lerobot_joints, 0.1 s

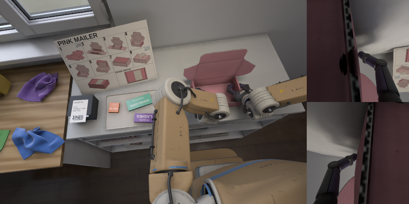R joints 82 0 -117 94 -75 -65 97, 487 -101 783, 80 -4 -60, -3 100 -10, 3, tips 0 -8 145, 0 12 144. L joints 86 -2 -124 95 -74 -62 104, 491 115 786, 81 5 -59, 1 100 10, 8, tips 0 8 146, 0 -16 144. Torso joints 438. Base. Camera 107 282 1559, 40 4 -91, -9 -99 -8
{"right_j1.pos": 81.7, "right_j2.pos": 0.0, "right_j3.pos": -117.1, "right_j4.pos": 93.7, "right_j5.pos": -75.0, "right_j6.pos": -65.1, "right_j7.pos": 97.1, "right_grip.pos": 2, "right_thumb_x.pos": 0.0, "right_thumb_y.pos": -8.1, "right_thumb_z.pos": 144.8, "right_index_x.pos": 0.0, "right_index_y.pos": 11.5, "right_index_z.pos": 143.9, "left_j1.pos": 85.8, "left_j2.pos": -1.8, "left_j3.pos": -123.6, "left_j4.pos": 95.2, "left_j5.pos": -74.3, "left_j6.pos": -61.7, "left_j7.pos": 103.9, "left_grip.pos": 6, "left_thumb_x.pos": 0.0, "left_thumb_y.pos": 8.2, "left_thumb_z.pos": 145.9, "left_index_x.pos": 0.0, "left_index_y.pos": -16.3, "left_index_z.pos": 144.2, "t1.pos": 437.6, "forward.pos": 0.0, "left.pos": 0.0, "turn_left.pos": 0.0}

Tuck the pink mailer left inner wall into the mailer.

{"right_j1.pos": 79.8, "right_j2.pos": -1.5, "right_j3.pos": -118.3, "right_j4.pos": 91.0, "right_j5.pos": -75.5, "right_j6.pos": -67.5, "right_j7.pos": 98.3, "right_grip.pos": 0, "right_thumb_x.pos": 0.0, "right_thumb_y.pos": 10.9, "right_thumb_z.pos": 134.6, "right_index_x.pos": 0.0, "right_index_y.pos": -13.7, "right_index_z.pos": 130.7, "left_j1.pos": 84.9, "left_j2.pos": -2.6, "left_j3.pos": -123.4, "left_j4.pos": 94.0, "left_j5.pos": -76.2, "left_j6.pos": -62.8, "left_j7.pos": 105.7, "left_grip.pos": 12, "left_thumb_x.pos": 0.0, "left_thumb_y.pos": 10.7, "left_thumb_z.pos": 145.4, "left_index_x.pos": 0.0, "left_index_y.pos": -17.9, "left_index_z.pos": 144.2, "t1.pos": 437.3, "forward.pos": 0.0, "left.pos": 0.1, "turn_left.pos": 0.0}
